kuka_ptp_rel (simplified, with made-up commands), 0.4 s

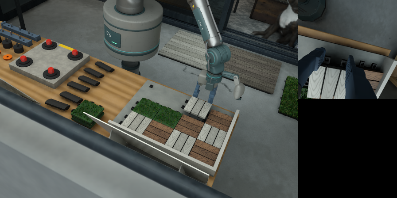R joints -78 62 70 3 45 60, 162 692 48, -3 7 -100, -28 96 8, 55. Torso joints 282. Base. Camera 1064 1111 919, -55 -48 -68, -71 70 8

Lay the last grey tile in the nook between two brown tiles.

PTP_REL {A1 0.09, A2 2.20, A3 -1.55, A4 0.21, A5 -0.62, A6 -0.51}
GRIP(46.2)
